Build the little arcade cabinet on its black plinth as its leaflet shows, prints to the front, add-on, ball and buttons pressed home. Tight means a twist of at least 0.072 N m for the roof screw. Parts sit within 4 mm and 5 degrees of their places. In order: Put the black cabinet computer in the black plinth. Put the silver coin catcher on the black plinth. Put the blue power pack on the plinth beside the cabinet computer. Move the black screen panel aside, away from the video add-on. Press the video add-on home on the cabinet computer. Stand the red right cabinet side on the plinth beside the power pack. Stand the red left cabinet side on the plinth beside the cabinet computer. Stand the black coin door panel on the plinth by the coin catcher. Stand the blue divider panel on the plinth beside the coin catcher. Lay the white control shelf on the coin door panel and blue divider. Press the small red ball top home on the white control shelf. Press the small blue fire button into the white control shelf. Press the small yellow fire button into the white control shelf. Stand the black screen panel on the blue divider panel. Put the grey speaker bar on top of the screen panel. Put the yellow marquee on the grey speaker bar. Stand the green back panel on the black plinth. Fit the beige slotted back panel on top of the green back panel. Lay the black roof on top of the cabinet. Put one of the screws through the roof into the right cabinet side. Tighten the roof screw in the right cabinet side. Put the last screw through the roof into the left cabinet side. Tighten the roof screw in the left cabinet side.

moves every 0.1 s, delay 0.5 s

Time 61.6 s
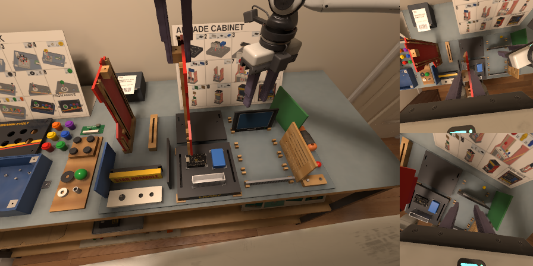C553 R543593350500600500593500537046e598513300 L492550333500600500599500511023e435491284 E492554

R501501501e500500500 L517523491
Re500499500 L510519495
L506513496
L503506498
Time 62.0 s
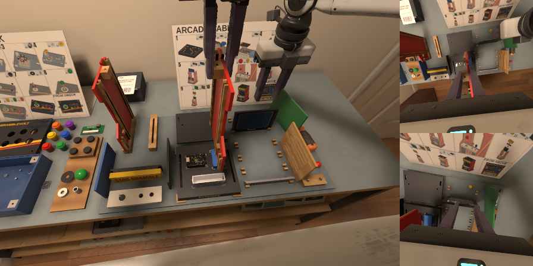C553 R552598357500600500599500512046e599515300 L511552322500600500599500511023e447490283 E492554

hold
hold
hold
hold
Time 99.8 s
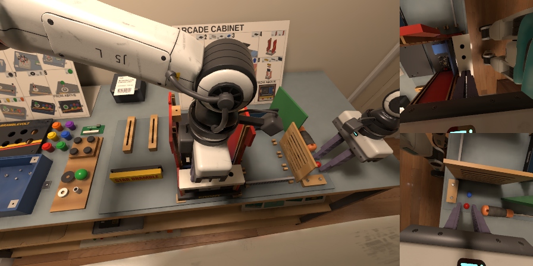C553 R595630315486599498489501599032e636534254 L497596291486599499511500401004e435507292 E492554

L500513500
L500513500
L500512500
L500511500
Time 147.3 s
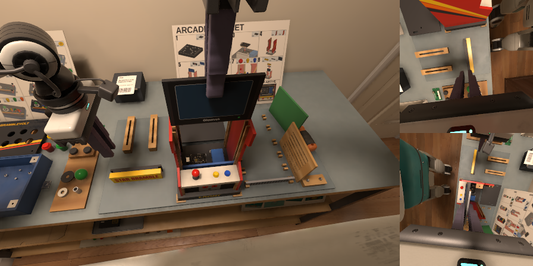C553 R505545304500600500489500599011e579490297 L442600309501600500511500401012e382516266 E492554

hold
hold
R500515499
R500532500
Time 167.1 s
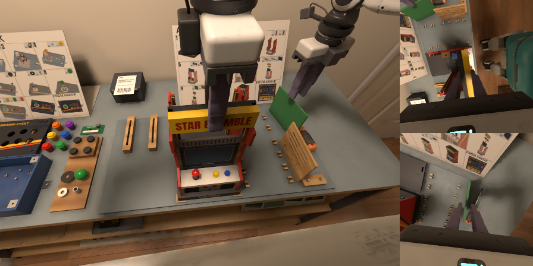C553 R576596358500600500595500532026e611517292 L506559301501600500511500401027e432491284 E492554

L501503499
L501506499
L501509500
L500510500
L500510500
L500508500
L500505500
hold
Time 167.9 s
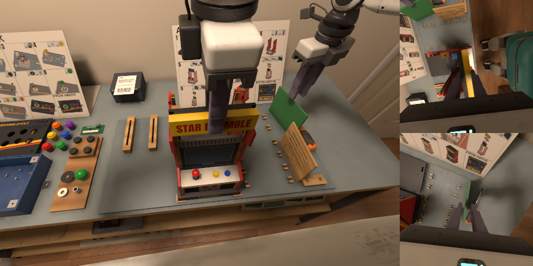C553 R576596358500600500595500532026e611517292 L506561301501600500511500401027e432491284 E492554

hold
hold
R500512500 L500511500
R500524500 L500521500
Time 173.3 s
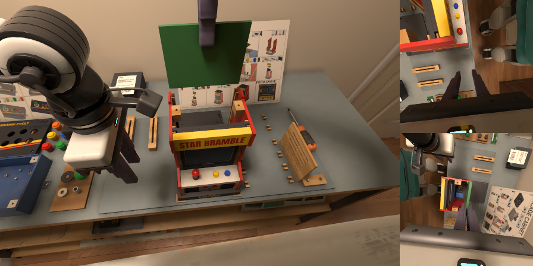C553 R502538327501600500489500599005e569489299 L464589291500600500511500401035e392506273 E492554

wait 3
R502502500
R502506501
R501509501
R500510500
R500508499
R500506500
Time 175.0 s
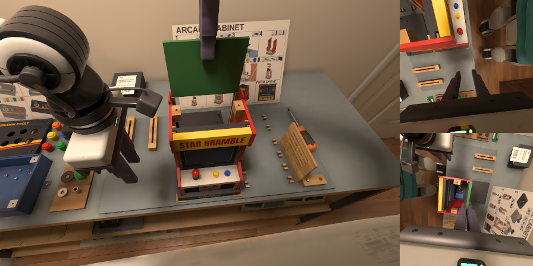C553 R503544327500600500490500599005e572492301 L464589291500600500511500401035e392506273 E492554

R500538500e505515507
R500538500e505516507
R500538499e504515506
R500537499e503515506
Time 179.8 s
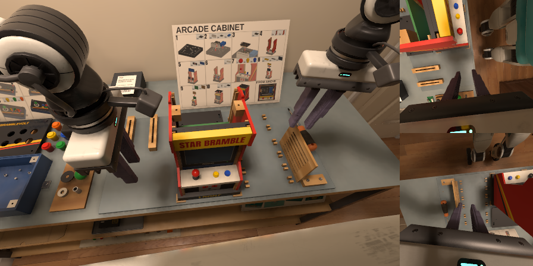C553 R563587320500600500400500510026e625523277 L464589291501600500511500401035e392506273 E492554

hold
hold
R502512501500499500500
R503523502
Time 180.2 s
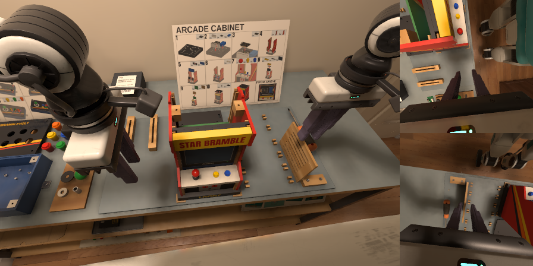C553 R572597319500600499400500491026e629528270 L464589291501600500511500401035e392506273 E492554

R502527501500499500500
R500523501
R500516500
R500509500
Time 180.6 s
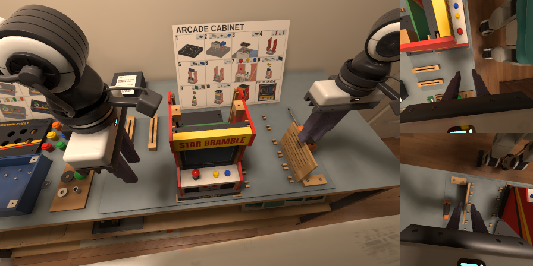C553 R572598319500600500401500489026e630528270 L464589291500600500511500401035e392506273 E492554

R500504500
hold
hold
R500500500500500500474
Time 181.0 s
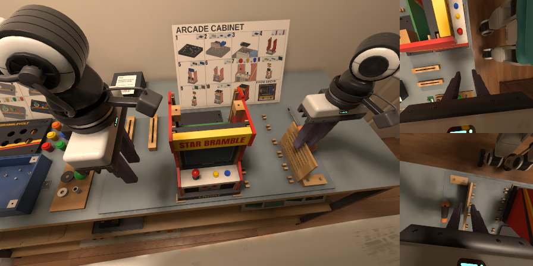C553 R573609319500600499401500488026e629530271 L464589291500600500511500401035e392506273 E492554

hold
hold
hold
hold
hold
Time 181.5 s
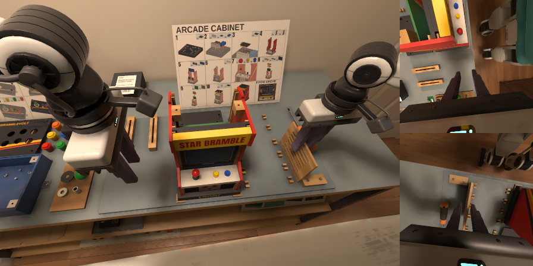C553 R573611319500600500401500488026e629531271 L464589291500600500511500401035e392506273 E492554

hold
hold
R497478500500502500500e500491499
R492457501500505500500
R484450502500510500500
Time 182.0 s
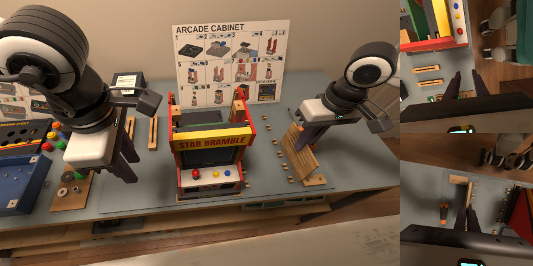C553 R573611319500600500401500488005e629531271 L464589291500600500511500401035e392506273 E492554

R478453502500514500500
R476454504500516500500
R475454504499517500500
R474453503499516500500e482476520
R475454503500516500500e480474518
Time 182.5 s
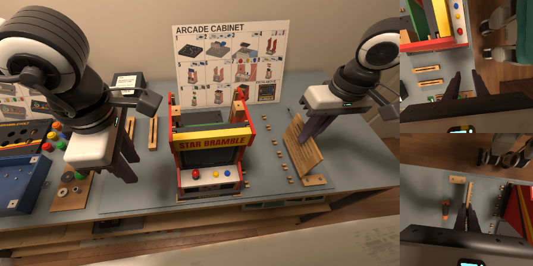C553 R571599320500600500400500493005e629528271 L464589291500600500511500401035e392506273 E492554

R475454503500516500500e479475517
R475454503500516500500e477475516
R475454503500517500500e476474514
R474455503500517500500e474473512
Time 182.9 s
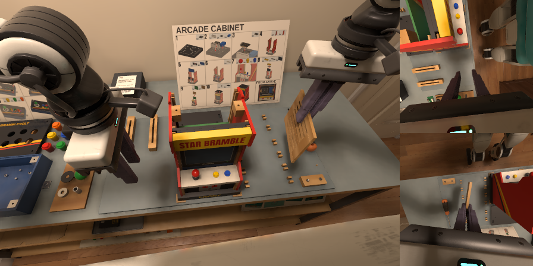C553 R560579321500600500402500518005e623521279 L464589291500600500511500401035e392506273 E492554

R471460504500518500500e471473511
R467467504500521500500
R460479505500526500500
R453490506501530500500
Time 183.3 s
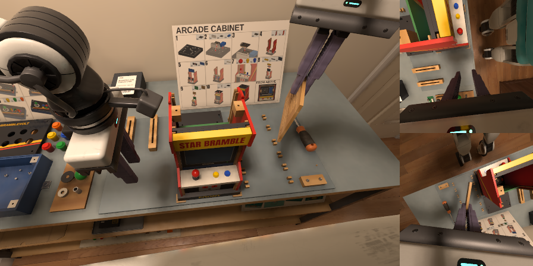C553 R549558322500600500409500542005e614510287 L464589291500600500511500401035e392506273 E492554

R450497506501532500500e459482511
R451498506501532501500e459483508
R456499505501529501500e463488505
R463501505501524501500e467492504
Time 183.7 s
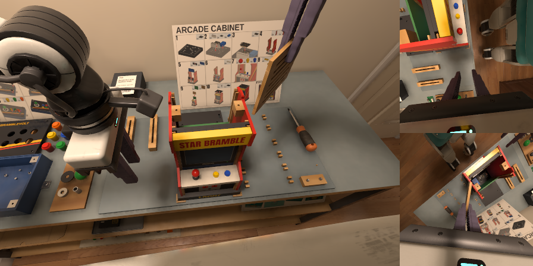C553 R535541324501600499426501568005e601498292 L464589291500600500511500401035e392506273 E492554

R473501504500518501500e476495502
R483500502500511501500
R492500501500505501500
hold
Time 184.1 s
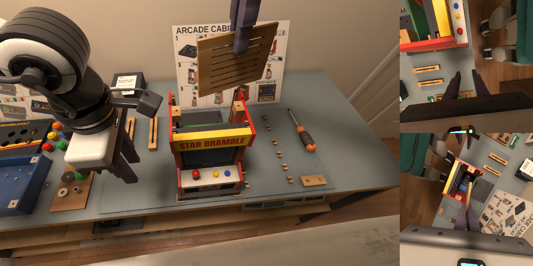C553 R514540326501600500466501594005e583491297 L464589291500600500511500401035e392506273 E492554

hold
hold
hold
hold
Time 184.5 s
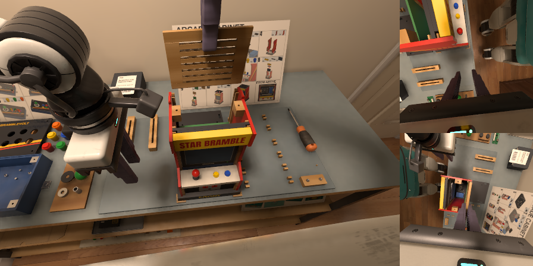C553 R503540327500600500489500599005e571488298 L464589291500600500511500401035e392506273 E492554

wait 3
R500506500
R500512499
R500512500
R501509500501501500500
R500507500
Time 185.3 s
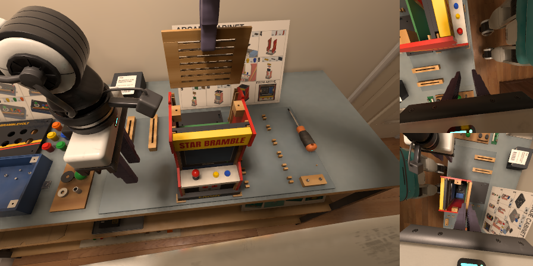C553 R503540327500600500489500599005e571488298 L464589291500600500511500401035e392506273 E492554

R500506500500500500500
R500504500
hold
hold
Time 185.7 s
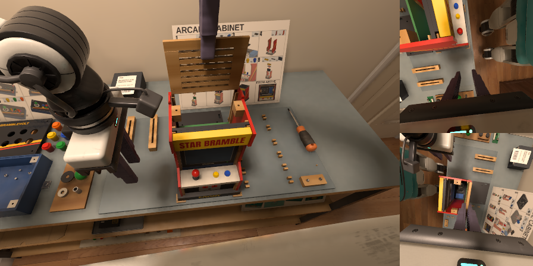C553 R503545327500600500489500599005e572489299 L464589291500600500511500401035e392506273 E492554

R500514500
R500529500e504509505
R501534500e505510505
R500532500e504511506
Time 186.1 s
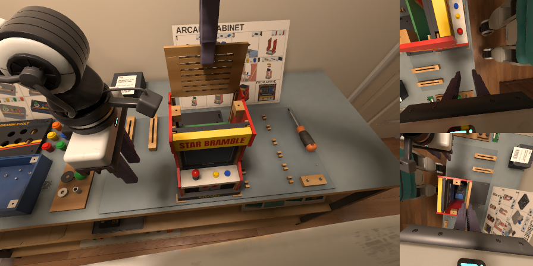C553 R503547327500600500490500599005e572490300 L464589291500600500511500401035e392506273 E492554

R500533500e503513506
R500532500e502513506
R500526500e502510505
R500519500
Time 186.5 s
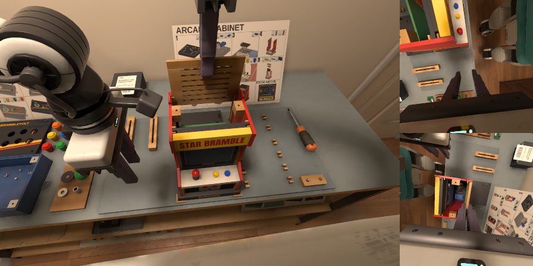C553 R503555327500600500490500599005e573492301 L464589291500600500511500401035e392506273 E492554

R500513500
R500508500
hold
hold
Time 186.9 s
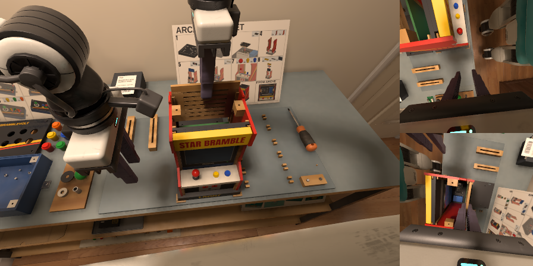C553 R503569327500600500490500599005e575498303 L464589291500600500511500401035e392506273 E492554

R500501500500500500510
R500501500500500500508
hold
hold
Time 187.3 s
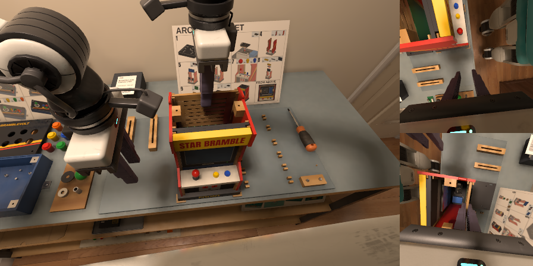C553 R503574328500600500490500599005e575501305 L464589291500600500511500401035e392506273 E492554

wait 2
R500487500 L497503506500492500500
R500466500 L493508516500478500500
R504458505e501484491 L490511522500469500500
R512467513e505489493 L489512524500467499500
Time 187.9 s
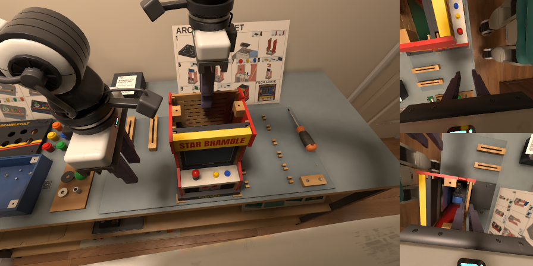C553 R503574327500600500490500599013e575501305 L464589291500600500511500401035e392506273 E492554

R521482524499500501500e511499497 L490512525500466499500
R529495534500500502500e516507500 L491512525500466500500
R532508536500500502540e517512501 L494512524500466500500
R528517532500500502540 L495512523500466499500
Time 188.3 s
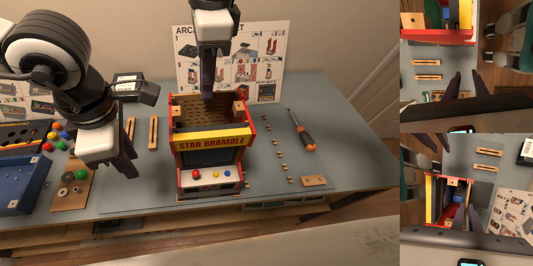C553 R503565328499600500490500599013e575498304 L462592295500600500532500405035e392507273 E492554

R520528524500500501540 L496512523500466499500
R512541515500500500540 L497512523500467500500
R509550510501500500540e508521505 L499512523500467500500e510502509
R508552509501500501534e507520505 L501512523500466499500e511502509
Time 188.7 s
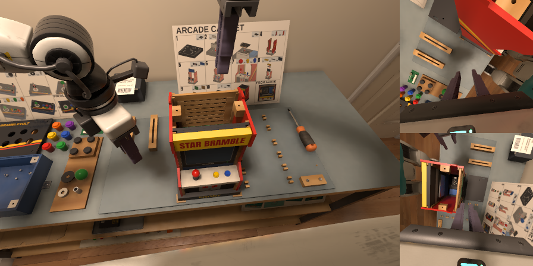C553 R513559339497600500489500599013e579497302 L458597306501600500575499434035e392509274 E492554

R507551508 L503512522500466499535
R506551508 L505512522500466499500
R506551508 L505512522500466500500
R506551508e498523505 L506512522499466500500
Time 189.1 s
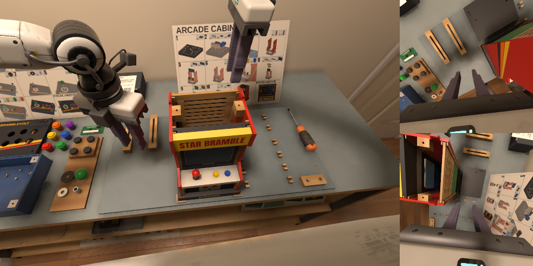C553 R521573349496600499489501599047e584505304 L456602316502600500598498480035e394512277 E492554

R506548506e498522504 L509511522499467499500
R505542506e498521503 L510512521499467499500
R504533505e499515501 L512512521499466499500
R503522503500500501500e499511501 L514512521499466499500
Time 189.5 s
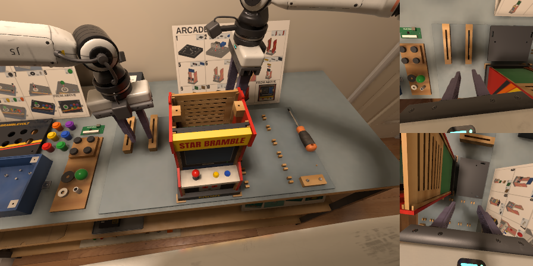C553 R524596352495600499489500599070e586516307 L458608326503600500595497532035e399514281 E492554

R502512502e500505500 L514512521500466499500
Re500501500 L515512520499466500500
L515511519499469500500
L515510516499473499500
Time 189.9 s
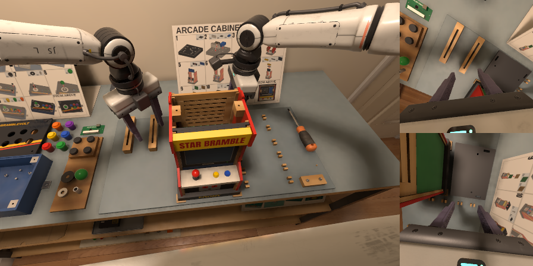C553 R527616355495600499489500599070e585526309 L461613336504600500566497575070e407518287 E492554

L512507513499478499500
L508505508500485500500
L505503505501492500500
L502501502
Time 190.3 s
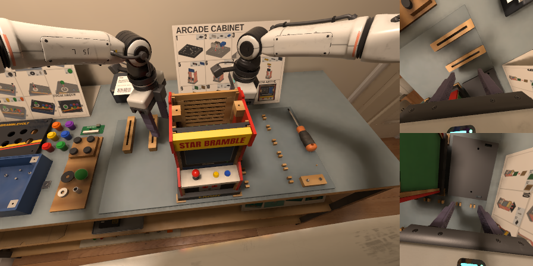C553 R527621356494600499489500599070e584529309 L468618345505600500520499598070e417522292 E492554

hold
L499500500500500500500
hold
L500500500
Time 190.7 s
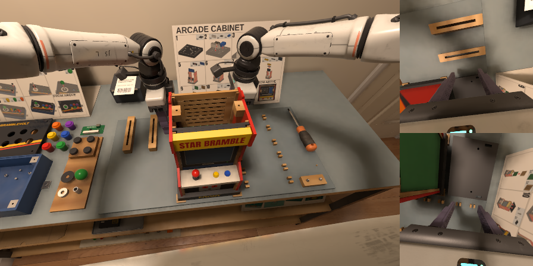C553 R527621356494600499489500599070e584529309 L473621350506600500491500600070e425526294 E492554

R499506500 L501506500
R497516500 L502516500
R496521500 L503520500
R496517501 L502516501
R497509500 L503510501
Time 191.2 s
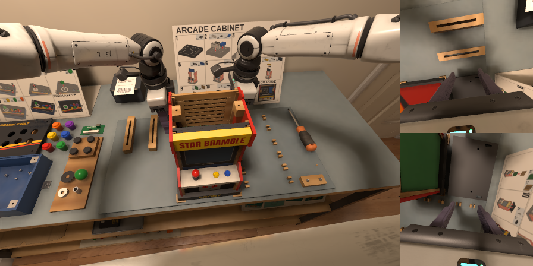C553 R527621356494600499489500599070e584529309 L473621350506600501490500599070e426527294 E492554

R496503500 L503504501
R496501500 L505500500
R495500499 L506499500
R494500499 L506500501
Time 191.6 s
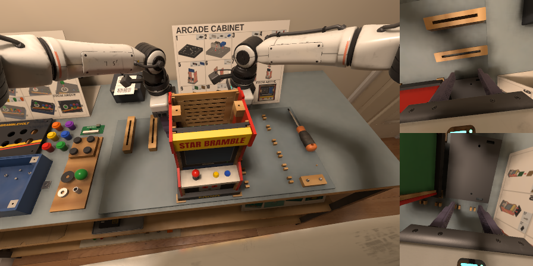C553 R526627356494600499489500599070e583532309 L474628350506600500490500599070e427530295 E492554

R492500499 L507500501
R491499499 L508499500
R492497499 L509497500
R492494498 L509494500
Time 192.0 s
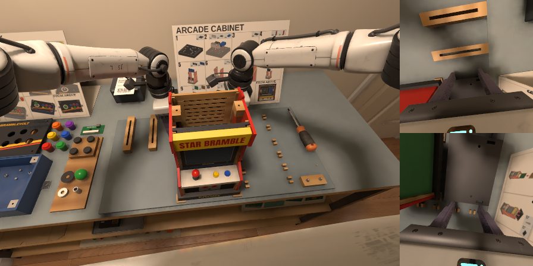C553 R525629356494600499490500599070e581534310 L475629350506600501490500599070e429532295 E492554

R492490498 L509491500
R492487498 L509487500
R491485499 L509485500
R491487499 L509487500
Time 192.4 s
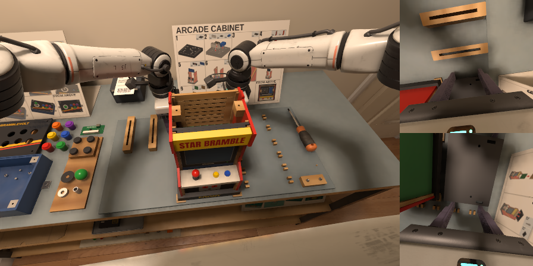C553 R524629356496600499490500599070e580534310 L475630351504600500489500599070e431532295 E492554

L509493499
hold
R491498498500500503500
hold
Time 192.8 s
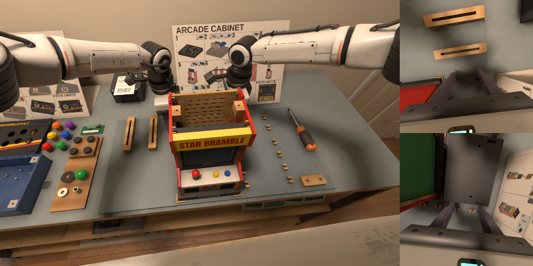C553 R525625356497600500490500599070e580532310 L475626351503600500490500599070e431530295 E492554

hold
R491495499 L509496500
R491481499e501487499 L509481500
R491465499 L509465500
R491458498 L509458500
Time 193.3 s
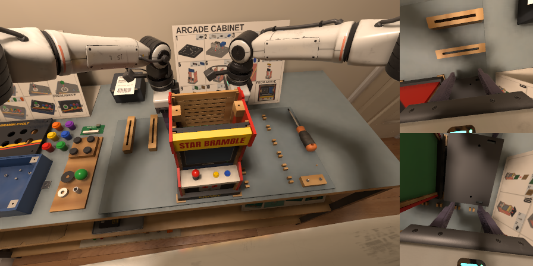C553 R525623356497600500490500599070e581531310 L475624351503600500490500599070e430529295 E492554

R492457498 L509458500
R492458499 L509458500
R491458498 L509458500
R491457498e500479496 L509458499
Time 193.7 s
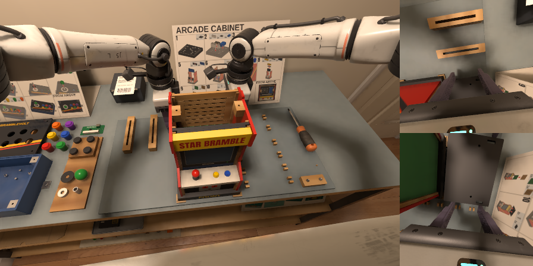C553 R524620356497600500490500599070e581528310 L475620350503600500490500599070e429526295 E492554

R491457498 L510457500
R491458498 L509457500
R491458498 L510458499
R491457498 L510458500
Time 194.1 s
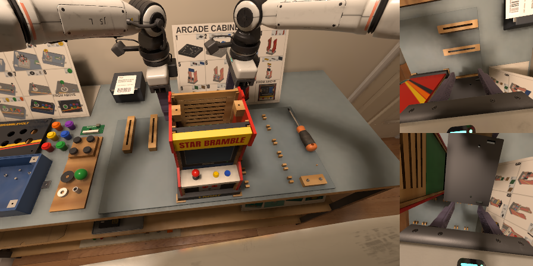C553 R524602356497600500490500599070e583520308 L475603351503600501490500599070e428517293 E492554

R491458498e495482495 L510458500
R491459497e495482495 L510458499
R491461494e497484495 L510461496
R492471485 L511471487
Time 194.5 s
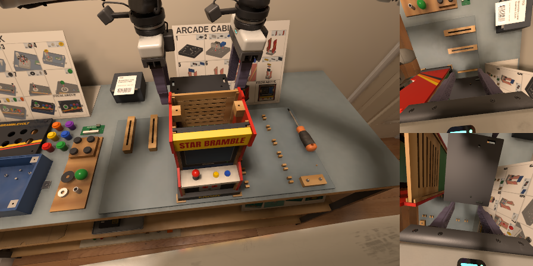C553 R524585356497600500490500600070e583512307 L475585351503600501490500599070e428509291 E492554

R493482474 L512483476
R494491465 L513491466e480482486
R495495459 L514495461
R496497457e523495487 L514498459
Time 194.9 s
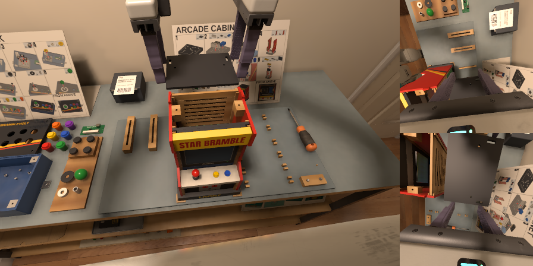C553 R525567356497600500490500600070e582505305 L475567351503600501490500599070e430502289 E492554

R495499457e521495487 L514498459
R495499457e520497487 L514498459
R495498458e517498488 L514498460
R495499462e515499490 L514499464
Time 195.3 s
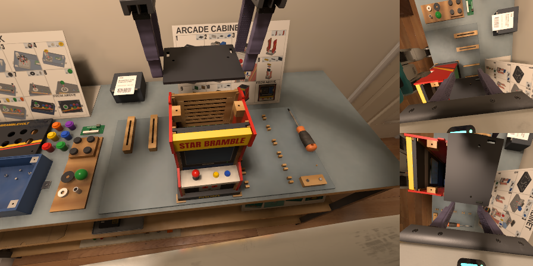C553 R525559346497600500490500600070e587500301 L476559341503600501490500599070e425494284 E492554

R494501468e512500492 L513500470
R493504480 L512503483
R492506492 L511505494
R491505497 L511504499
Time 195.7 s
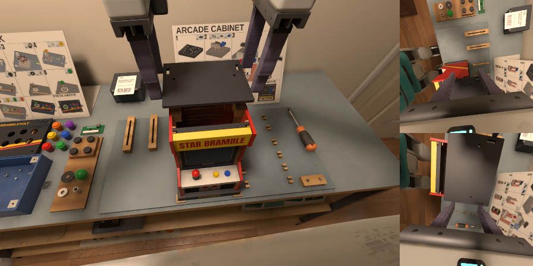C553 R527559329497600501490499600070e596498295 L478559324502600501490499599070e417488278 E492554

R491502498 L510502500
R491500498
hold
hold
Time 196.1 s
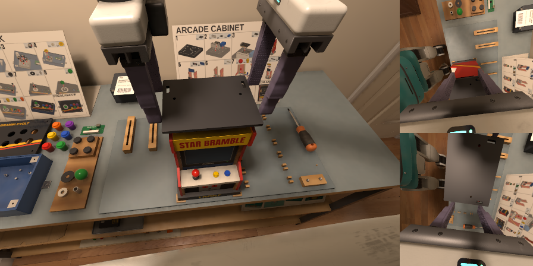C553 R529560316498600501490499600070e601498292 L479560311502600501490499599070e413485274 E492554

hold
hold
hold
hold
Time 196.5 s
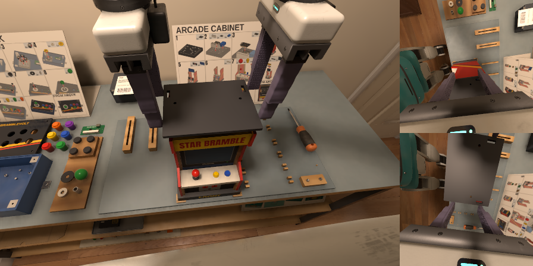C553 R529562316498600500490500600070e601498292 L479562311502600500490500599070e413486274 E492554

hold
R492501500 L511501502
R492504500 L511504502
R492504500 L511504502
R491503499 L511502501
R491502499 L510501500
R491502498 L510502500
R491503499 L510503501
R491504499 L510503501
